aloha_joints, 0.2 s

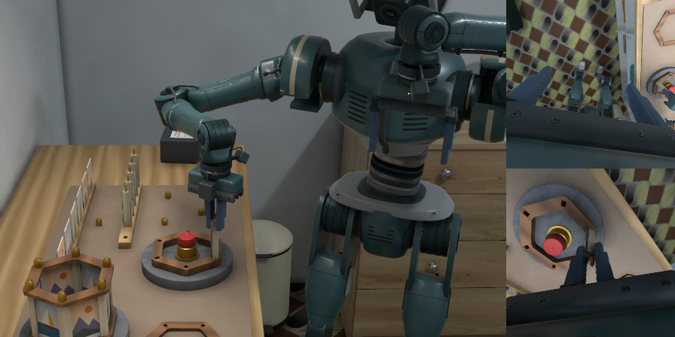R joints 38 67 -41 124 -106 99 52, 359 -303 139, 0 0 -100, 9 100 0, 14. L joints 132 21 -112 73 -51 97 -133, 486 113 439, 0 0 -100, 0 -100 0, 110. Torso joints 477. Base. Camera 1663 298 934, -84 -33 -42, -38 93 2
[2.310, 0.359, -1.953, 1.278, -0.896, 1.698, -2.313, 1.00, 0.660, 1.164, -0.722, 2.161, -1.850, 1.734, 0.916, 0.12, 0.477, 0.000, 0.000, 0.000]

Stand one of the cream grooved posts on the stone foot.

[2.310, 0.359, -1.953, 1.278, -0.896, 1.698, -2.313, 1.00, 0.660, 1.164, -0.721, 2.161, -1.850, 1.734, 0.916, 0.32, 0.477, 0.000, 0.000, 0.000]
